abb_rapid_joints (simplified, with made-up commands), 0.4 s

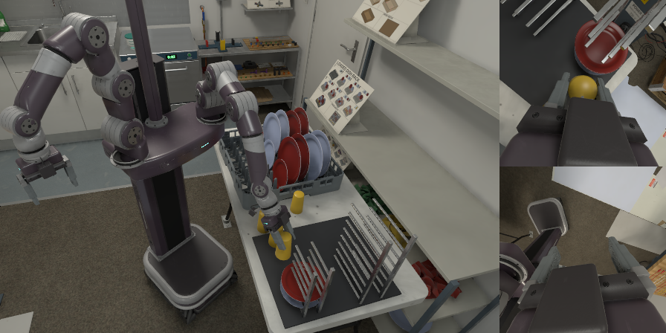R joints 75 -5 7 125 0 52 -75, 127 -447 439, 0 0 -100, 0 -100 0, 94. L joints -18 43 48 63 53 -14 -34, 584 67 152, 58 2 -82, 6 -100 2, 49. Torso joints 804. Base. Camera 955 -538 1083, -52 56 -65, 72 70 3
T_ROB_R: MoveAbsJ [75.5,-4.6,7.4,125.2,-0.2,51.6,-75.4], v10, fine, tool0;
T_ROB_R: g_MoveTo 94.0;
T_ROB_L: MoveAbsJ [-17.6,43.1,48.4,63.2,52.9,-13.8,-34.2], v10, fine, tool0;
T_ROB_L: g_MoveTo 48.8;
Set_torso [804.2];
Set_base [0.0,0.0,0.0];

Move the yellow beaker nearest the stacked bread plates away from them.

T_ROB_R: MoveAbsJ [75.5,-4.4,7.1,125.5,-0.1,51.5,-75.4], v10, fine, tool0;
T_ROB_L: MoveAbsJ [-8.3,38.2,54.8,64.7,53.0,-17.2,-30.8], v300, fine, tool0;
T_ROB_L: g_MoveTo 39.0;
Set_base [-0.1,-0.1,0.0];
